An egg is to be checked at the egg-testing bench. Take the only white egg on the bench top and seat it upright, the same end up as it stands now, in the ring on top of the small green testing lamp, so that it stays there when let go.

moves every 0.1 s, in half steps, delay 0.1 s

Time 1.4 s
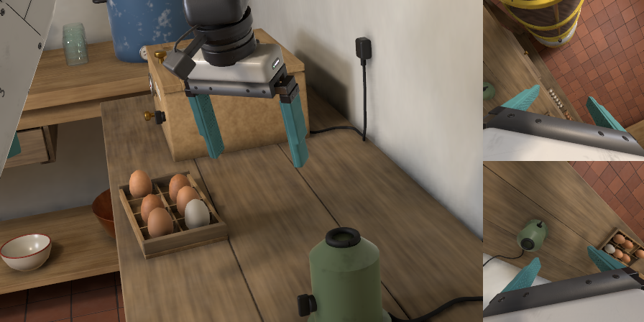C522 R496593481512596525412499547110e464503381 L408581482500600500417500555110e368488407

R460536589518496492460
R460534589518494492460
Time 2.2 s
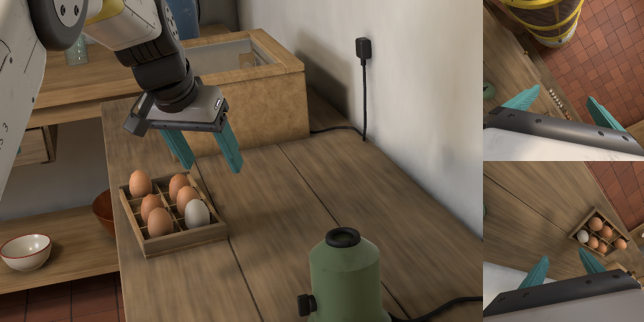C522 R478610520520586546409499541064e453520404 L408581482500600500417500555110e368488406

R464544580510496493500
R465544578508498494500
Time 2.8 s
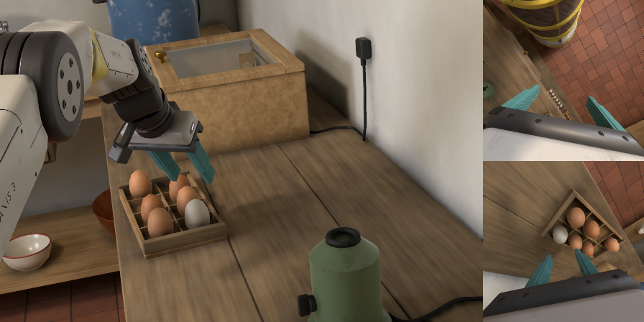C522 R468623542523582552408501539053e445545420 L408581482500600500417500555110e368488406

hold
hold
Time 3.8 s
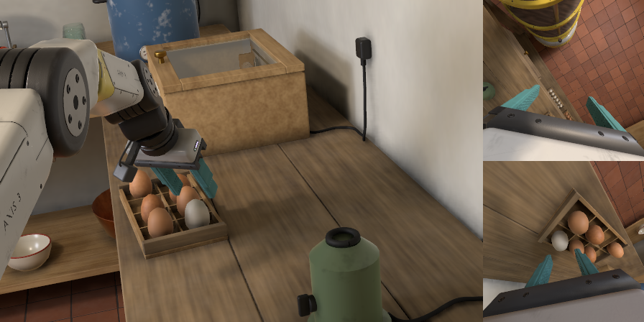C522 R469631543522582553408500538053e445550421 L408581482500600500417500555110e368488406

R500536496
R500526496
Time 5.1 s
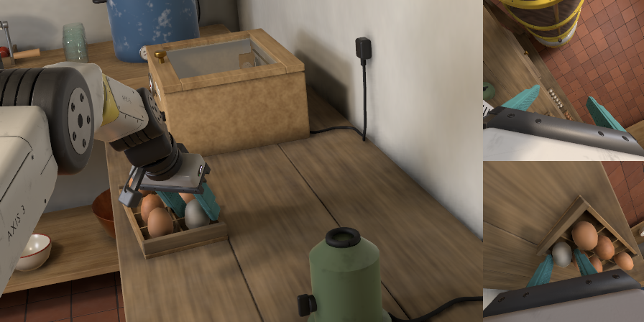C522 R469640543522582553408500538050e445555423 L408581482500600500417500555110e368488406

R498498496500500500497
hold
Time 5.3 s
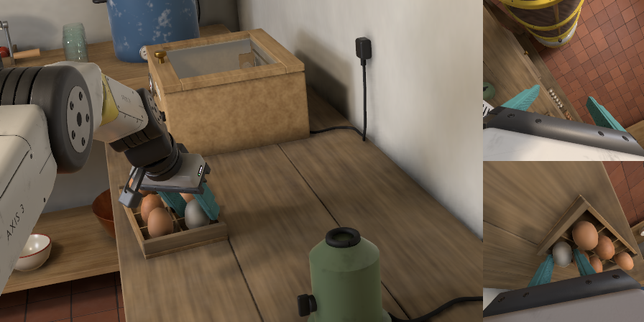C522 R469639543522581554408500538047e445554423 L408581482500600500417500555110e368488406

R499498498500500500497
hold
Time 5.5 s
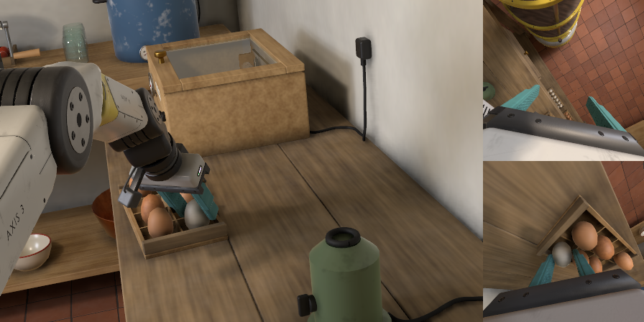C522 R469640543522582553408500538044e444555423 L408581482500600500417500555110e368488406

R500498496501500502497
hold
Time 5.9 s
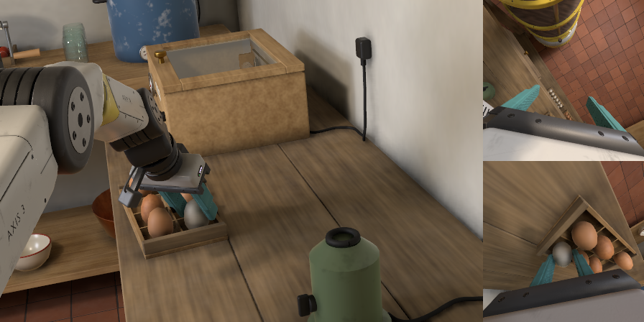C522 R469640543522582554408499538042e445555423 L408581482500600500417500555110e368488406

hold
hold
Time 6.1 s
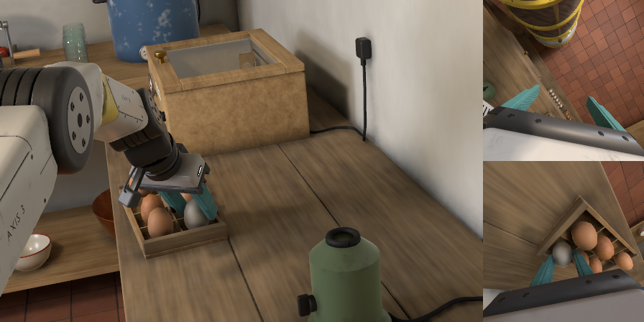C522 R469640543522582553408500538042e445555423 L408581482500600500417500555110e368488406

hold
R502496495
R501496493
hold
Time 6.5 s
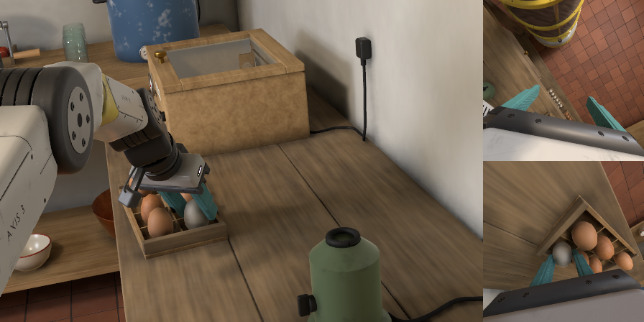C522 R469640543522582553408500538042e445555423 L408581482500600500417500555110e368488406

hold
hold
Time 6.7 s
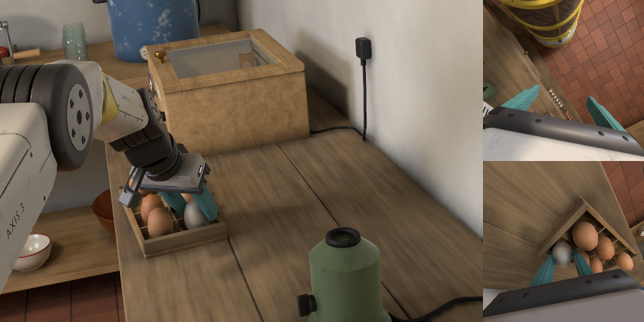C522 R469639542522582553408500538042e445554423 L408581482500600500417500555110e368488406

R501476497
R502454495
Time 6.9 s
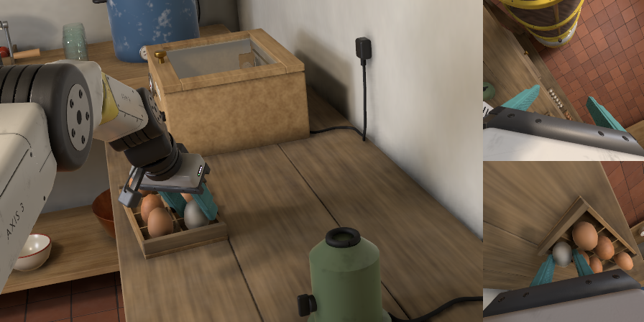C522 R469639542522582553408500538042e445554423 L408581482500600500417500555110e368488406

R507430486
R514420474
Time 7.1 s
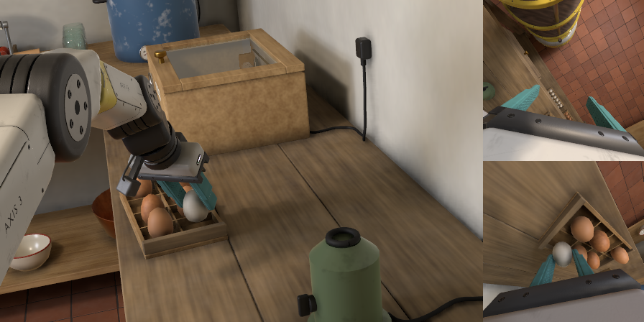C522 R469633542522582553408500538042e445551422 L408581482500600500417500555110e368488406

R528418456
R540426438
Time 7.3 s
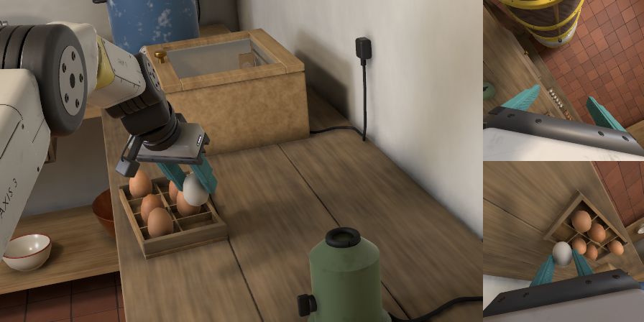C522 R471624539522582554408500538042e446544419 L408581482500600500417500555110e368488406

R548436427
R552444421
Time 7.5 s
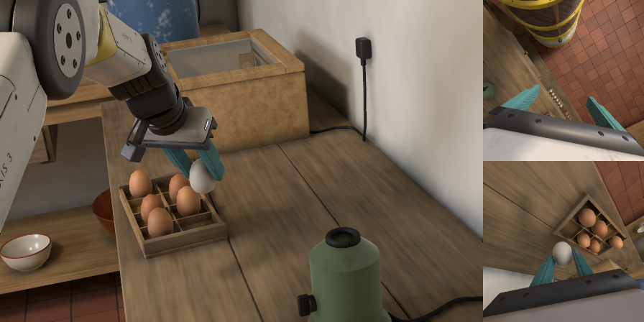C522 R476617532522581554408499538042e448534414 L408581482500600500417500555110e368488406

R555454418
R556460415
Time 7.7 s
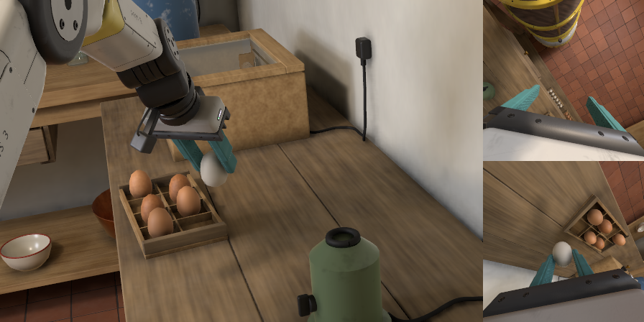C522 R481611523522581554408499538042e451524407 L408581482500600500417500555110e368488407

R557464412
R557466412
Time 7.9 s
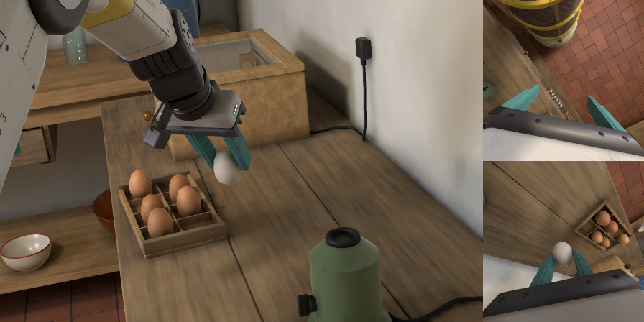C522 R488607514522581554408499538042e455516401 L408581482500600500417500555110e368488407

R557472412
R558476412
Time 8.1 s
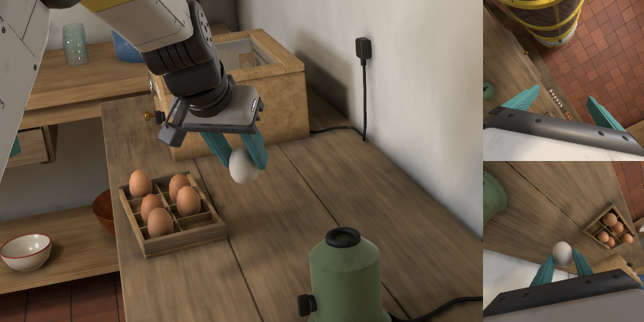C522 R494604505522581554408500538042e458510393 L408581482500600500417500555110e368488407

R560480411
R558484412
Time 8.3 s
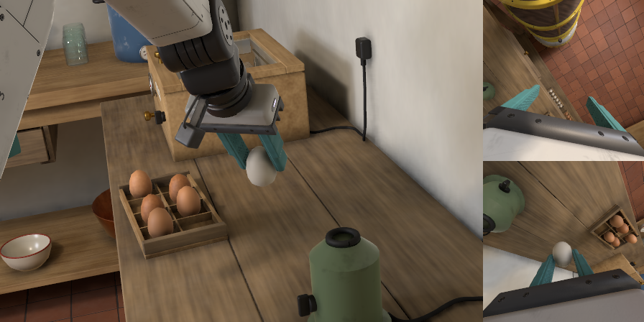C522 R500601495522581554408500538042e462505386 L408581482500600500417500555110e368488407

R558486412
R558490410
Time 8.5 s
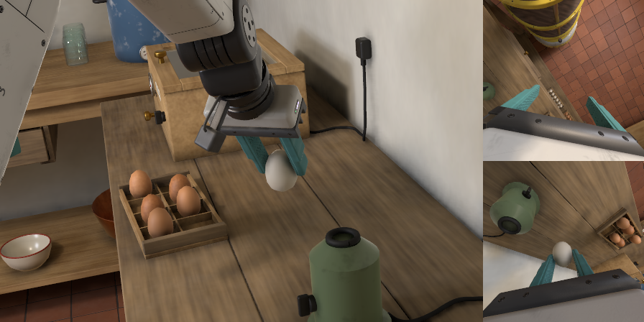C522 R507600486522581554408500538042e466502378 L408581482500600500417500555110e368488407

R557496412
R553500418
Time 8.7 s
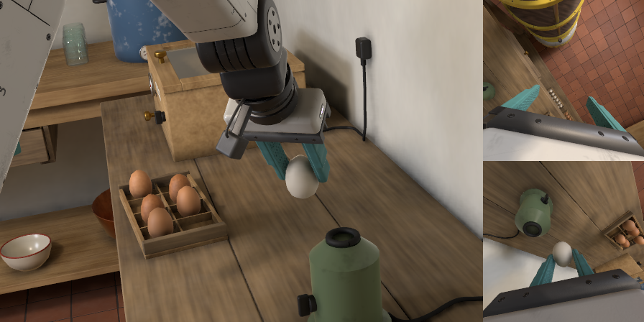C522 R513599476522581554408500538042e469499371 L408581482500600500417500555110e368488407

R541502437
R527504459
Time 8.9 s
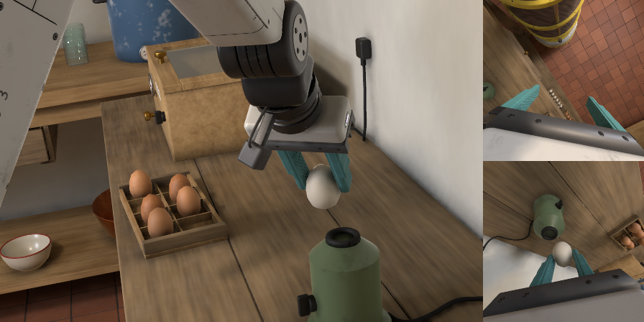C522 R519599468522581554408500539042e473497364 L408581482500600500417500555110e368488407

R512502479
hold
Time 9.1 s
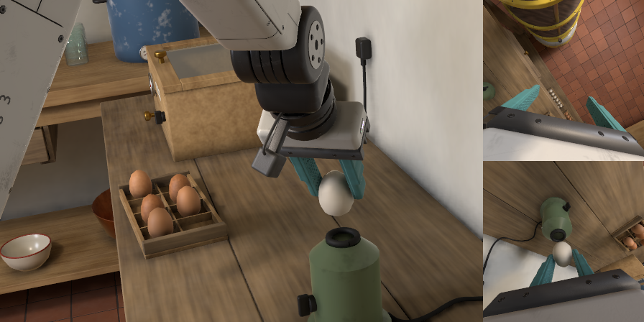C522 R521600465522582554408499538042e475497361 L408581482500600500417500555110e368488407

hold
hold
hold
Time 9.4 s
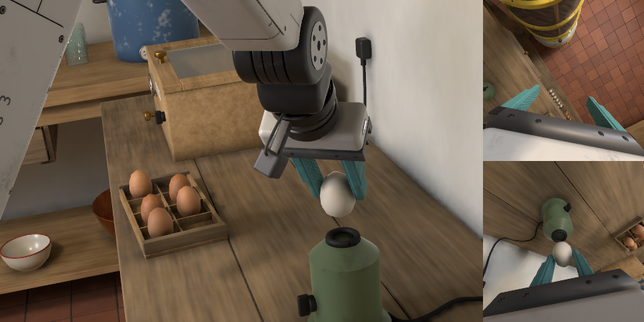C522 R521600464522582553408500538042e475497360 L408581482500600500417500555110e368488407

hold
hold
R497500499
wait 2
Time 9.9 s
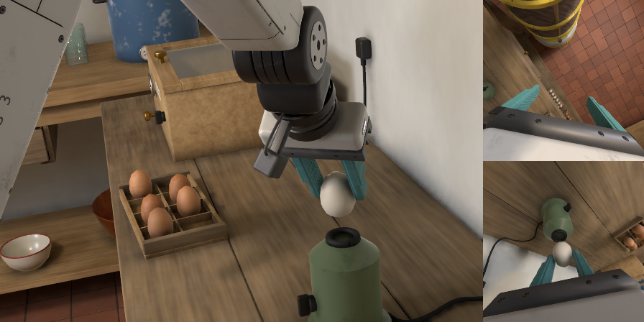C522 R521600465522582553408500538042e475497360 L408581482500600500417500555110e368488407

hold
R502512499
R503524501
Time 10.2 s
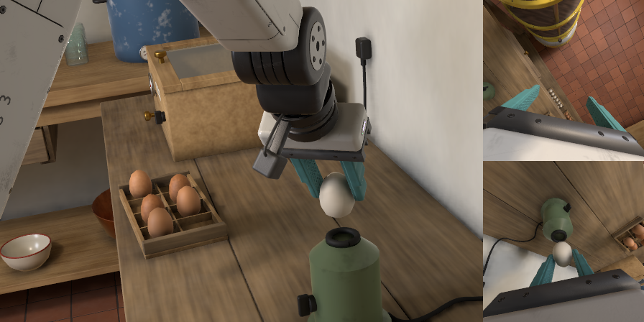C522 R521600465522582553408500538042e475497360 L408581482500600500417500555110e368488407

R502528499
R499524498
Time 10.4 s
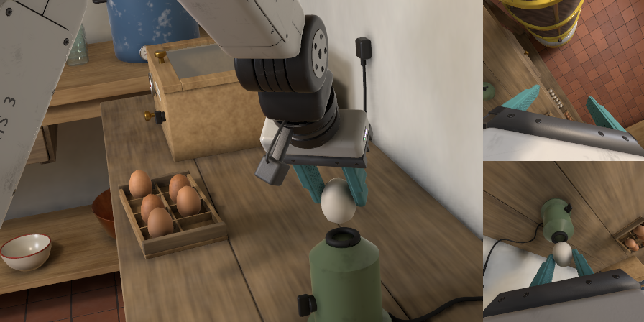C522 R521603465522582553408500538042e476498362 L408581482500600500417500555110e368488407

R499518498
R499514498
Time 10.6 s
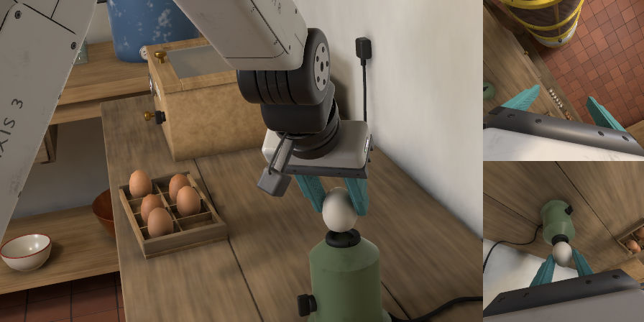C522 R522606465522582553408499538042e477499363 L408581482500600500417500555110e368488407

R499508498
R499502498
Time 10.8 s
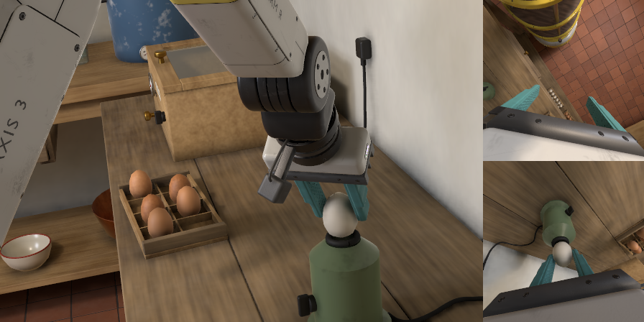C522 R522608465522582553408499538042e477499364 L408581482500600500417500555110e368488407

hold
hold
R499498498500500500533
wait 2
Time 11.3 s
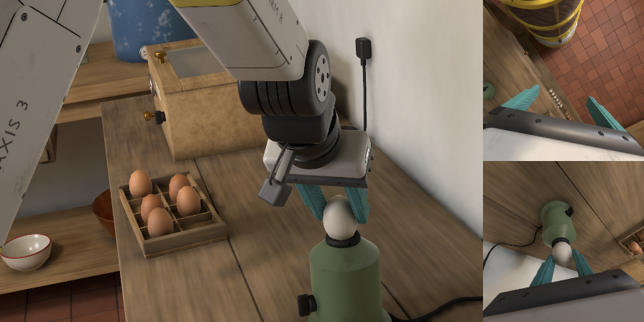C522 R522608465522582553408500538042e477500364 L408581482500600500417500555110e368488407

hold
hold
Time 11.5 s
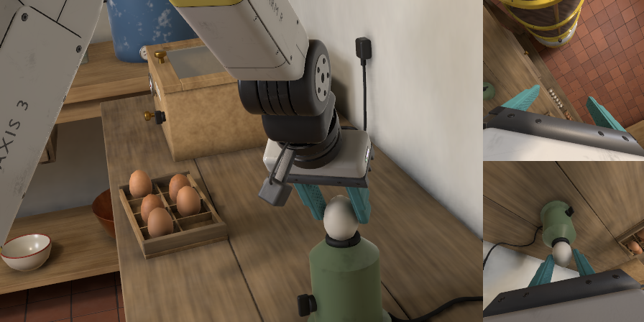C522 R522608465522582553408500538056e477500364 L408581482500600500417500555110e368488407

hold
R497488493
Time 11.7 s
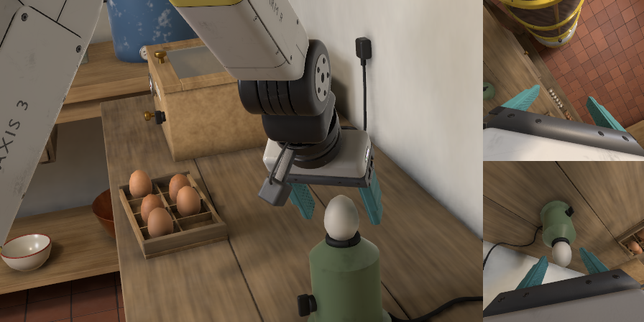C522 R522608465522582553408499538075e477500364 L408581482500600500417500555110e368488407

R492470482
R485450463
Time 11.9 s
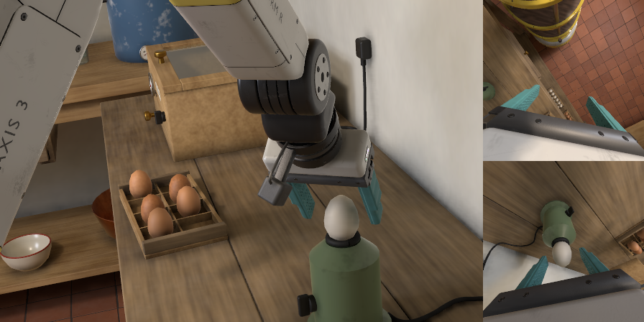C522 R521607465522582553408500538075e477499363 L408581482500600500417500555110e368488407

R476434443
R470430430
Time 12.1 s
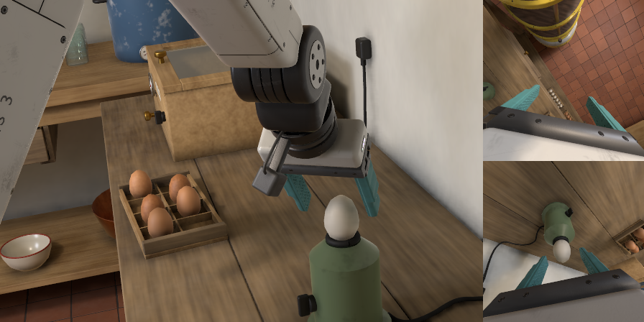C522 R520603461522582553408500539075e474496359 L408581482500600500417500555110e368488407

R469438422
R470452430 L499500498
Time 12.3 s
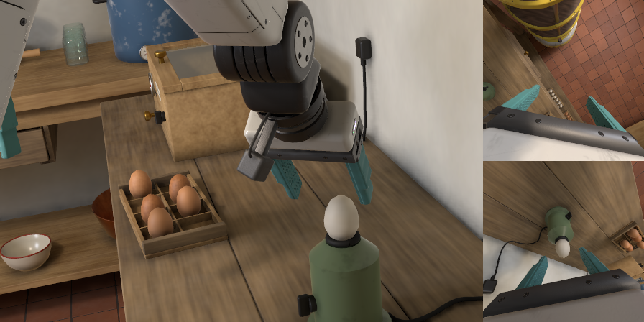C522 R517595454522581554408500539075e470491350 L408581482500600500417500555110e368488407

R475468445
R485482467
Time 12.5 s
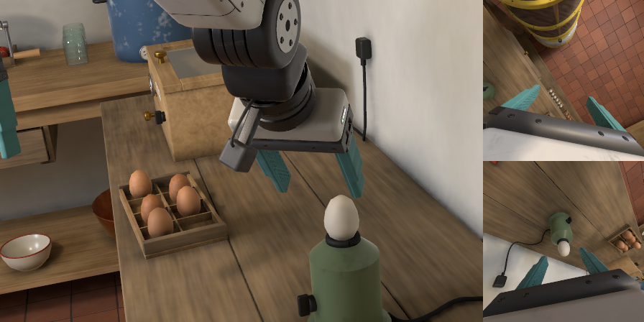C522 R514589446522581554408500539075e465488342 L408581481500600500417500555110e368488407

R495492485
hold
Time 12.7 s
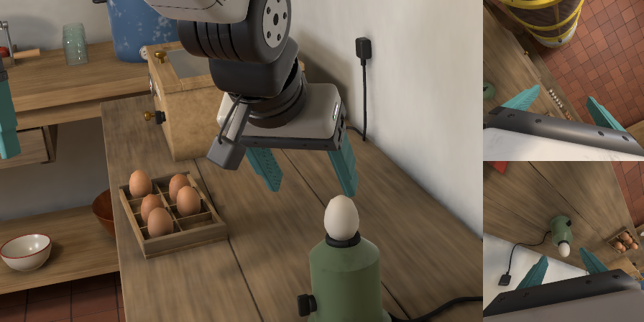C522 R512587442522581554408500538075e462486338 L408581482500600500417500555110e368488407

R499498498
hold
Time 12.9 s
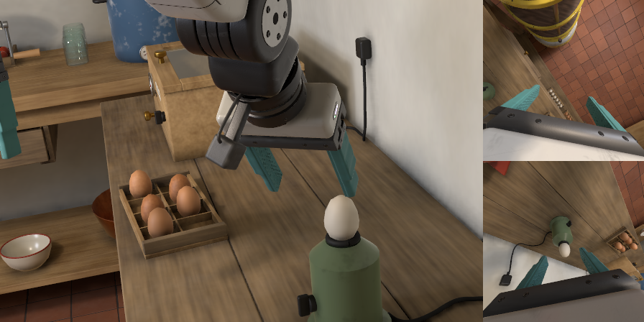C522 R512587442522582553408500539075e462486338 L408581482500600500417500555110e368488407

hold
hold
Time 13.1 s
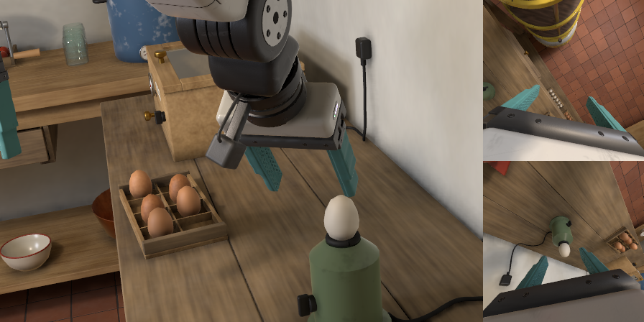C522 R512587442522582553408499538075e462486338 L408581482500600500417500555110e368488407

hold
hold
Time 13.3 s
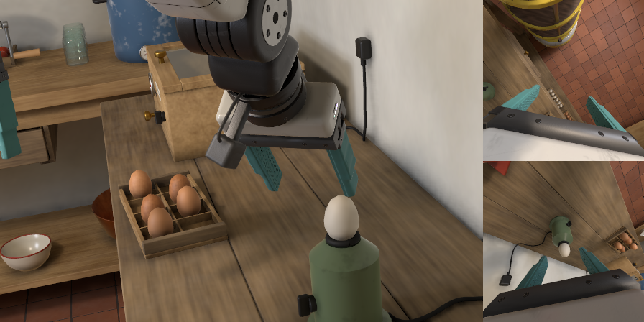C522 R512587442522582553408499538075e462486338 L408581482500600500417500555110e368488407

hold
hold
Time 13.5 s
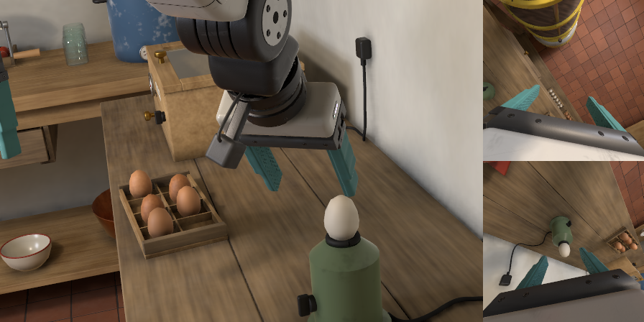C522 R512587442522582553408500538075e462486338 L408581482500600500417500555110e368488407

done
